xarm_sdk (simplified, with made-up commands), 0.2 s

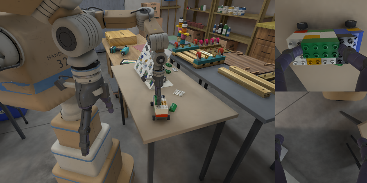R 319 -261 306, 0 0 -100, 0 100 0, 126, tips 0 -74 146, 0 74 147. L 416 172 110, 1 0 -100, -27 96 0, 57, tips 0 36 145, 0 -37 146. Base. Camera 500 -519 604, -23 81 -54, 97 25 -3
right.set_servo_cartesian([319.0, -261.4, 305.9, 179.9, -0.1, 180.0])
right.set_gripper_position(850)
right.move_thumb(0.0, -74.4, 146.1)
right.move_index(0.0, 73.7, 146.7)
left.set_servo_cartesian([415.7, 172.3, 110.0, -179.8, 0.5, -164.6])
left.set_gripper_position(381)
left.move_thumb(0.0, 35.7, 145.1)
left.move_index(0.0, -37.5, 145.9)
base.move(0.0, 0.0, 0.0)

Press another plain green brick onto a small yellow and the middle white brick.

right.set_servo_cartesian([319.1, -261.3, 305.9, 179.9, -0.1, 180.0])
left.set_servo_cartesian([415.4, 173.1, 109.7, -179.9, 0.4, -164.7])
left.set_gripper_position(316)
left.move_thumb(0.0, 36.7, 145.1)
left.move_index(0.0, -38.5, 145.9)
